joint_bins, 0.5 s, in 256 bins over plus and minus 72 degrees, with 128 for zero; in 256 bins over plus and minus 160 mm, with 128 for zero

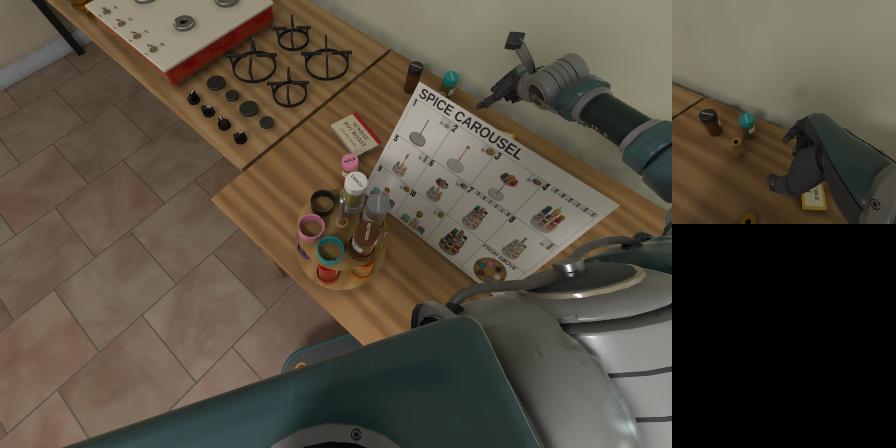R joints 20 72 -33 77 -132 35 -100, 564 -554 168, 37 26 -89, 56 -83 0, 36, tips 15 11 124, 15 82 125, 7 43 74, -10 40 66, -22 39 59. Torso joints 814. Base. Head -17 66. Camera 110 -25 732, 39 -12 -91, -30 -95 0

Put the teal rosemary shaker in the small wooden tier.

132 124 127 123 127 130 124 95 128 128 128 128 128 128 128 128 128 128 128 128 128 128 128 128 128 128 128 128 128
